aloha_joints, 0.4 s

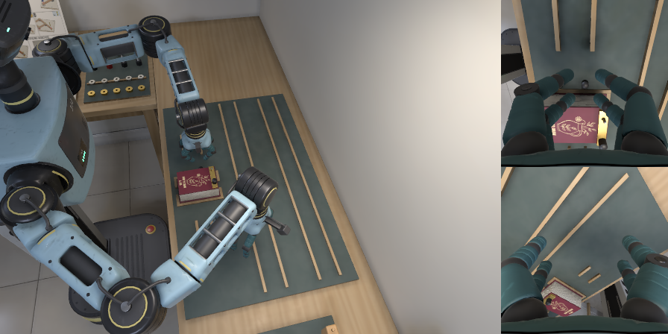R joints 81 56 -74 95 -95 99 -6, 502 -282 931, 0 0 -100, -71 -70 0, 93, tips 19 -55 131, 19 55 131, -19 55 131, -19 -55 131. L joints 92 19 -97 102 -91 94 83, 407 38 882, 0 18 -98, 100 0 0, 25, tips 19 21 131, 19 -21 131, -19 -20 131, -19 21 131. Torso joints 640. Base. Camera 384 -607 1711, 17 55 -82, 97 -23 5
[1.603, 0.325, -1.687, 1.773, -1.584, 1.636, 1.443, 0.22, 0.019, 0.021, 0.131, 0.019, -0.021, 0.131, -0.019, -0.020, 0.131, -0.019, 0.021, 0.131, 1.411, 0.972, -1.288, 1.664, -1.651, 1.724, -0.108, 0.83, 0.019, -0.055, 0.131, 0.019, 0.055, 0.131, -0.019, 0.055, 0.131, -0.019, -0.055, 0.131, 0.640, 0.000, 0.000, 0.000]

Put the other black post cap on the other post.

[1.523, 0.311, -1.758, 1.746, -1.676, 1.554, 1.445, 0.23, 0.019, 0.021, 0.131, 0.019, -0.021, 0.131, -0.019, -0.021, 0.131, -0.019, 0.020, 0.131, 1.411, 0.972, -1.288, 1.664, -1.651, 1.724, -0.108, 0.83, 0.019, -0.055, 0.131, 0.019, 0.054, 0.131, -0.019, 0.055, 0.131, -0.019, -0.055, 0.131, 0.640, 0.000, 0.000, 0.000]
